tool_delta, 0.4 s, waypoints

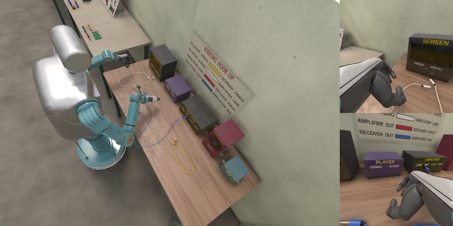R 10 1131 775, 5 82 56, 100 0 -8, 15, tips 17 26 106, 17 68 107, 6 43 74. L -191 1080 1068, 63 77 -15, -24 0 -97, 15, tips 17 -26 106, 17 -68 108, 6 -44 74. Base. Camera 1196, 11 86 50, 99 -13 0

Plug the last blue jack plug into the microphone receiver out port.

R524438524515499478501t500500500i500500500m500500500 L500500500500500500501t500501500i500500500m500500500 B500500500
